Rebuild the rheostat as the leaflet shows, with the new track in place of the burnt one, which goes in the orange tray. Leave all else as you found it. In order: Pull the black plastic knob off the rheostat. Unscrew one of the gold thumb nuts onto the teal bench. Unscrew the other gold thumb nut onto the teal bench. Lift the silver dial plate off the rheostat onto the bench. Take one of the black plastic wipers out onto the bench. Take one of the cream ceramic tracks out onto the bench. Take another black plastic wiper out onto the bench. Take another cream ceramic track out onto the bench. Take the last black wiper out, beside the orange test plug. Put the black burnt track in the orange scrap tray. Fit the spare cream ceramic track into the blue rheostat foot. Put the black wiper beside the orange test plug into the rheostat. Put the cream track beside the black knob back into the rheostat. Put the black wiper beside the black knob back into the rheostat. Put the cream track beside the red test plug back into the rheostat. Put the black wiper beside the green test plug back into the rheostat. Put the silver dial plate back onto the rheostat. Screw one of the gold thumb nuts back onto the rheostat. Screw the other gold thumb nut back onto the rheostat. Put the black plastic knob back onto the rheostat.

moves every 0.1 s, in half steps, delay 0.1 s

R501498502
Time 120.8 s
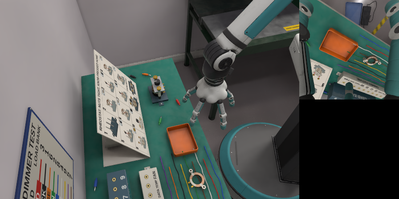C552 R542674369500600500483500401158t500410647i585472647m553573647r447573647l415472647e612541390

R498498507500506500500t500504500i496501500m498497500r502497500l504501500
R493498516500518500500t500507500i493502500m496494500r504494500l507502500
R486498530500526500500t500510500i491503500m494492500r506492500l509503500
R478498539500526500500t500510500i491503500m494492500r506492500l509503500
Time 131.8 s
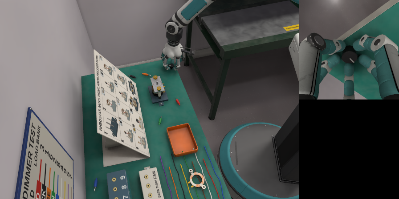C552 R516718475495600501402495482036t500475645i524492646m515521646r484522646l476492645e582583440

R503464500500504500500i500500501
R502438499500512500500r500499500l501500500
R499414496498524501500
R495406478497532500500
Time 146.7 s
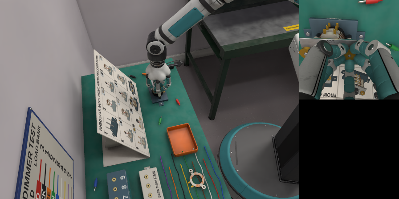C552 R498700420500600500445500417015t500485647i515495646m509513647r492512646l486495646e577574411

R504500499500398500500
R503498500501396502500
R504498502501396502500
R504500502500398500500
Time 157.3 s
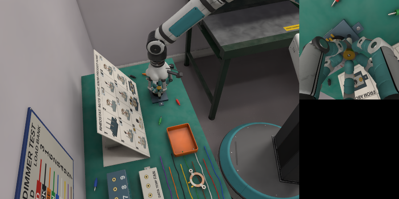C552 R498700420500600500400500496025t500479647i520494647m512516646r488517647l481494646e578573410

R503498500498602501500
R503498500498602501500
R501498502500602500500
R503498503500602500500
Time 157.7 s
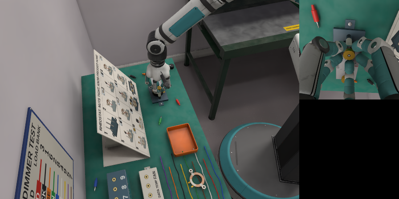C552 R498700420500600500426500567024t500479647i520494647m512516646r489516646l481494646e578573410

R503498503498604501500r499500500
R503498500498604501500
R503498500500602500500
R503498500500602500500
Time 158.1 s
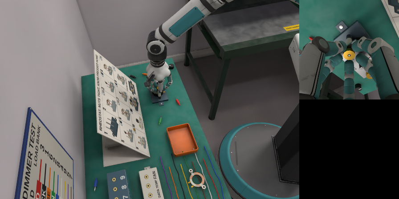C552 R498700420500600500495500600025t500479647i520494647m512516646r488516646l481494646e578573411

R501498502500602500500
R501498502500602500500
R503498503498602501500
R504498502498604501500
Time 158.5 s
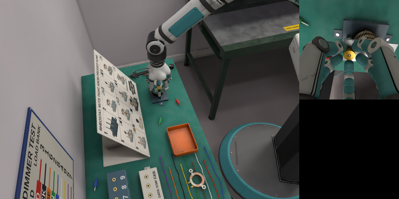C552 R498700420500600500566500575025t500479647i520494647m512516646r488516646l481494646e577574410

R503498500500604500500
R501498502500596500500
R501498502500558500500
R501498502500520500500
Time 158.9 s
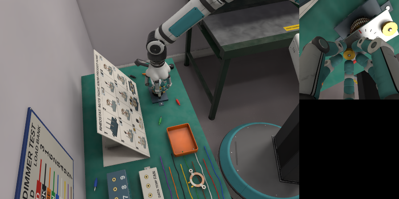C552 R498700420500600500599500513025t500479647i520494647m512516646r488516646l481494646e578573411

R503498500
hold
Rt500502500i498501500m499499500r501499500l501500500
R503500503t500505500i495502500m498496500r503496500l504501500
R501502502t500505500i494502500
